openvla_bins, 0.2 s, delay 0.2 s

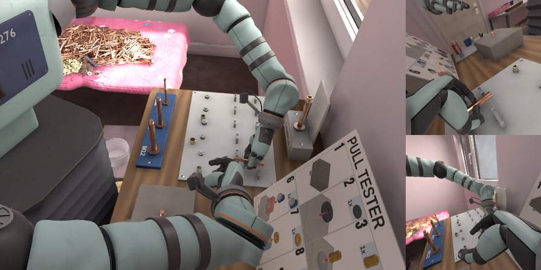R 5 67 617, -61 -4 79, 70 -50 52, 21, tips 13 16 104, 13 62 106, 5 37 62. L 111 73 833, -34 63 70, 8 -72 69, 1, tips 14 -28 91, 16 -47 92, 5 -37 56. Base. Camera 668, 4 -69 -72

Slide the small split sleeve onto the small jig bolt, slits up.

128 128 128 128 128 128 67 128 128 128 128 128 128 128 128 128 125 124 129 124 134 127 0 128 128 128 128 128 128 128 128 128 128 128 128
